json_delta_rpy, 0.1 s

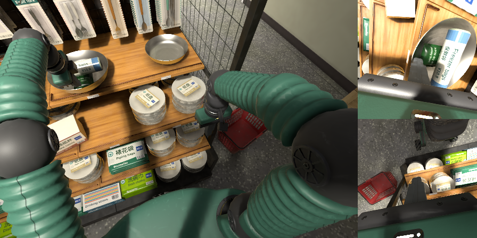R 359 -240 874, 0 0 -100, 0 100 0, 0. L 703 189 956, 39 0 -92, 92 0 39, 0. Base. Head -20 57. Camera 99 -24 1465, 50 -18 -84, -34 -94 0

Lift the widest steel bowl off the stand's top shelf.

{}
